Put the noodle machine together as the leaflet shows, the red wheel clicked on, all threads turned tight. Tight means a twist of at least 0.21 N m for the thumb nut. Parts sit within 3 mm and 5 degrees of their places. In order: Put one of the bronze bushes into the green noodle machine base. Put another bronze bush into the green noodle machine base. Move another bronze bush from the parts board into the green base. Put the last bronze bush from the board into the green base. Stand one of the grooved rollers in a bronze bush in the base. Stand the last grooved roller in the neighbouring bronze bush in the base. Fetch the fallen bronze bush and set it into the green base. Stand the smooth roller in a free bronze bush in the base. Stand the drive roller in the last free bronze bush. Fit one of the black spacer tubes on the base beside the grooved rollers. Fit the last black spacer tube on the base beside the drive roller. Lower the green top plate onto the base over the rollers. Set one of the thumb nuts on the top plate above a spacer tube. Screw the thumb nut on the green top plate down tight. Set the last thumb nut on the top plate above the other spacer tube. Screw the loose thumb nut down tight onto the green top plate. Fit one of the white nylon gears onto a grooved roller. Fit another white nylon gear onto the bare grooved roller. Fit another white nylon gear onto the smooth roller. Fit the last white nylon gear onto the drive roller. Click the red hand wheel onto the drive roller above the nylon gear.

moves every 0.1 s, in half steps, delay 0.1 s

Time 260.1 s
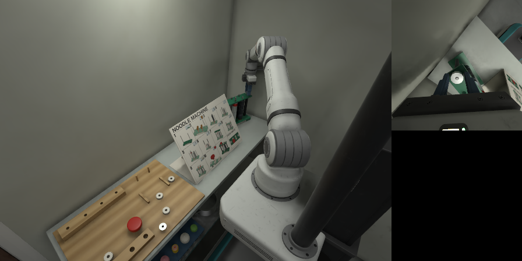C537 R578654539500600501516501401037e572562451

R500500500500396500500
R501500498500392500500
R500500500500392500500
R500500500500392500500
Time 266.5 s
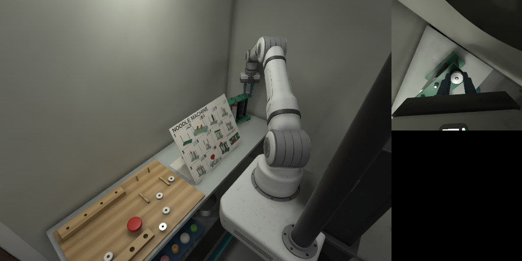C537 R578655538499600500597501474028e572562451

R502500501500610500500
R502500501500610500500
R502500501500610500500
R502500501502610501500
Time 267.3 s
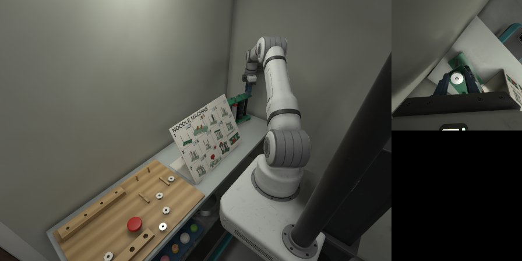C537 R578655539500600500504500400037e572562452

R498498499502492501500
R498498499500456500500
R500500500500418500500
R500502500500396500500
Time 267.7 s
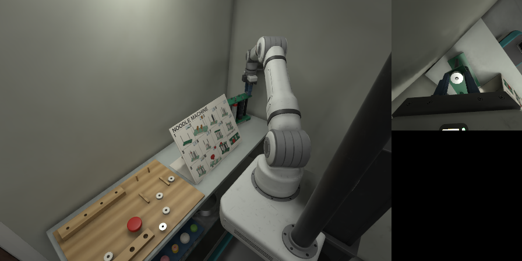C537 R578655539499600500533501406037e572562451

R500500500501392498500
R500498500501392498500
R500498500500392500500
R500500500498392499500
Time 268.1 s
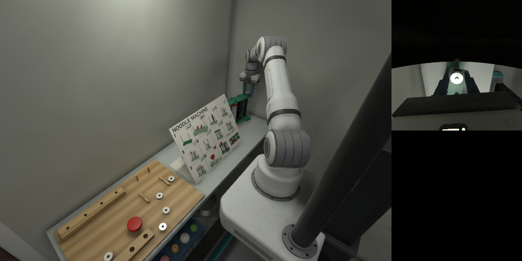C537 R578655539500600501590501457037e572562451

R500500500498400499463
R498500499500436500500
R500500500500474500500
hold
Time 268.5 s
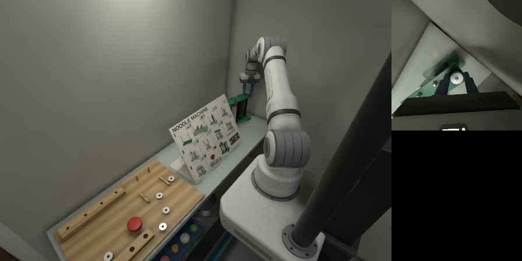C537 R578655539500600501600500504029e572562451

hold
hold
R502500501500508500500
R502500501500544500500
R502500501500584500500
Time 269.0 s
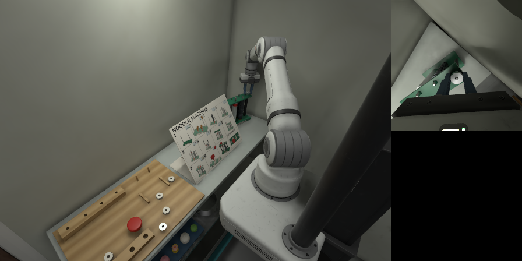C537 R578655539500600500600501492028e572562452

R502500501500604500500
R500500500500608500500
R500500500502610501500
R500500500502610501500
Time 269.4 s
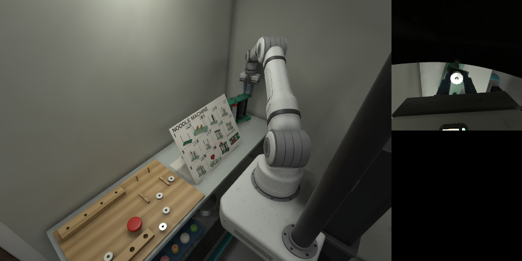C537 R578655538500600500573500432028e572562451

R500500500500608500500
R500500500502600501510
R500500500502564501508
R500500500500526500500
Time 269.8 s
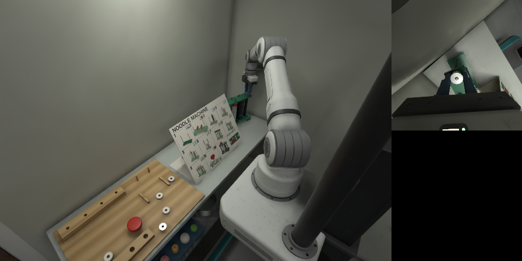C537 R578655538500600501509501400030e572562451

hold
R500500500500492500500
R500498500500456500500
R500498500500416500500
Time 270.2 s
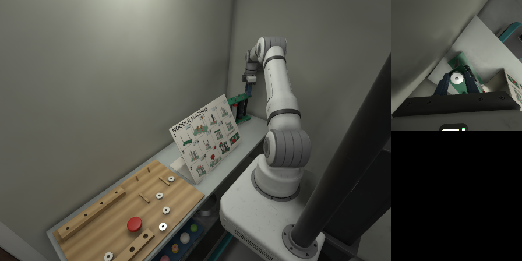C537 R578655538500600500516500401036e572562451

R500500500500396500500
R500500500500392500500
R500500500500392500500
R500500500500392500500
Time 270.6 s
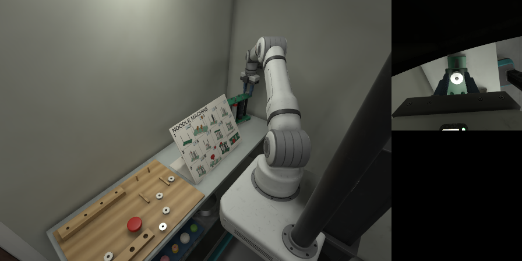C537 R578655539500600501580501440036e572562451

R500500500500392500500
R500500500500400500463
R500500500501436498500
hold
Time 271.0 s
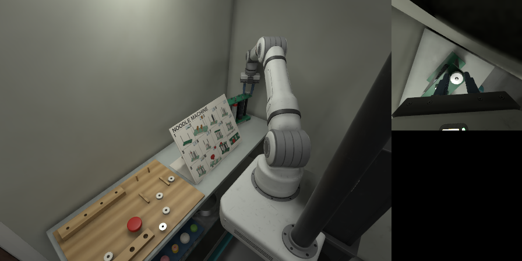C537 R578655539499600501600501499031e572562451

R501498498500496500500
hold
hold
R503498499500544500500
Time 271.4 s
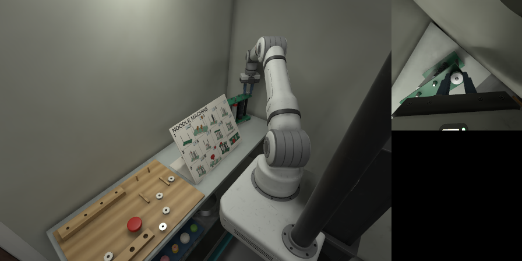C537 R578655539499600501600501504029e572562451

R503498499500588500500
R501498498500608500500
R501498498499608502500
R500500500499608502500
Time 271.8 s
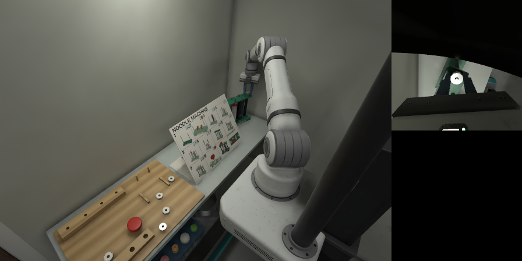C537 R578655539500600501579501439029e572562451

R500500500500608500500
R500500500502608501500
R500500500502600501510
R500500500502564501508
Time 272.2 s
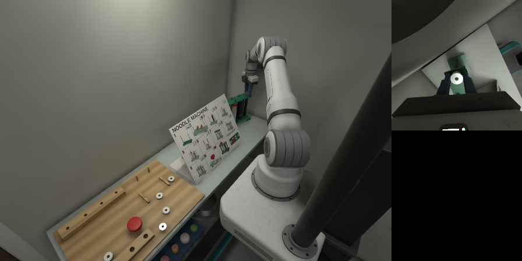C537 R578655538500600500515500401029e572562451

R500498500502526501500
hold
R500500500500492500500
R500500500500456500500
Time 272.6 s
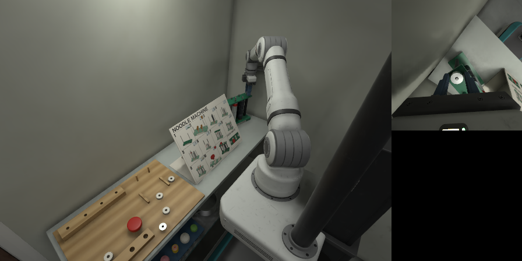C537 R578655538500600501505501400037e572562451

R499500502500416500500
R500500500500396500500
R500500500500392500500
R500500500500392500500
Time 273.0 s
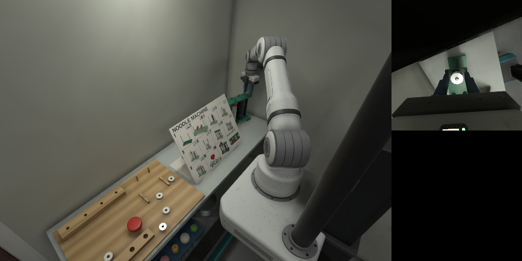C537 R578655539499600501567501426037e572562451

R500498500501392498500
R500500500499392497500
R500500500498400499463
R500500500500436500500
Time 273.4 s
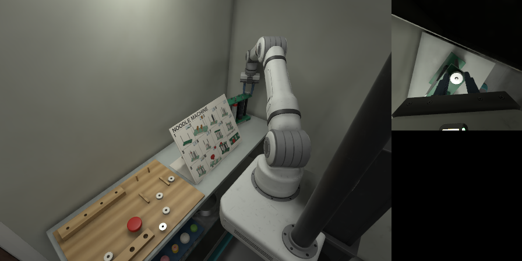C537 R578655539500600500600500493035e572562452

R500498500500474500500
R501498498
R501498498500508500500
R501498498500546500500
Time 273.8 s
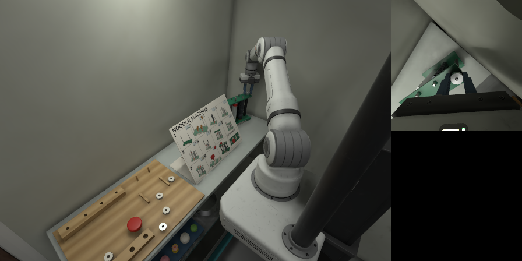C537 R578655539500600501600500499029e572562451

R501498498500584500500
R501498498500604500500
R501498498500608500500
R501498498500608500500
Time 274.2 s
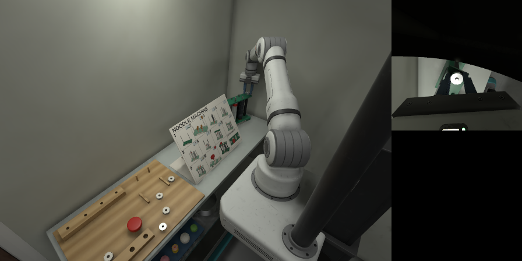C537 R578655539500600501579500439029e572562452

R500498500502608501500
R500498500502608501500
R500498500502600501510
R500498500502564501508
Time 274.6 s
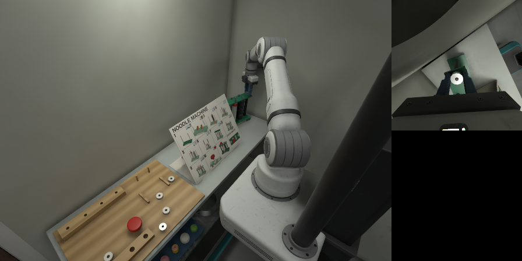C537 R578655538500600500508500400033e572562452

R499498502502526501500
hold
R500500500500492500500
R500500500500456500500
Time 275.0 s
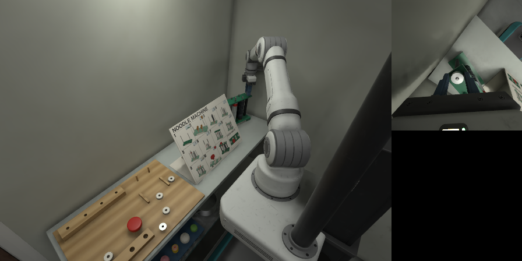C537 R578655539500600501509501400037e572562451

R500500500500416500500
R501500498500396500500
R501500498500392500500
R500500500500392500500
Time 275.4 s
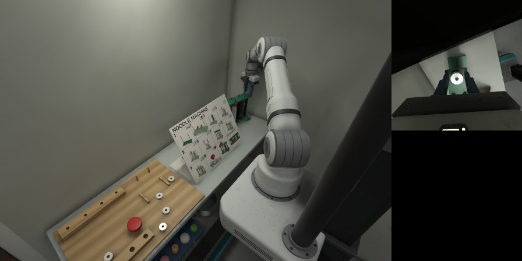C537 R578655539499600501567501426037e572562451

R499500502498392499500
R500500500499392497500
R500500500501400498463
R500498500500436500500
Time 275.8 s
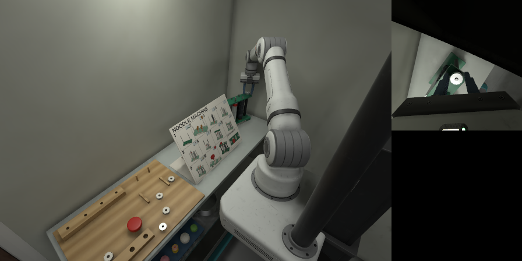C537 R578655539500600501600500499037e572562451

R500500500500474500500
hold
hold
hold
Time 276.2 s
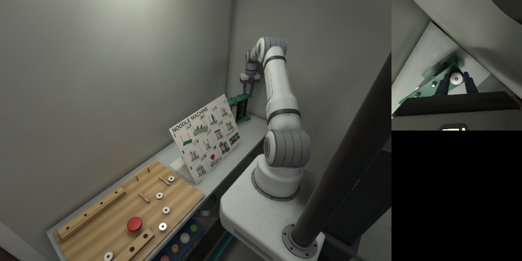C537 R578655539500600501600500504029e572562452

hold
hold
R503498499500508500500
R503498499500544500500
R503498499500584500500
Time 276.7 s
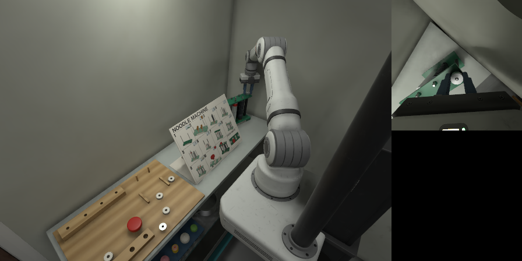C537 R578655539500600501600500499028e572562451

R503498499499604502500
R501498498499610502500
R501498498502610501500
R500498500502608501500
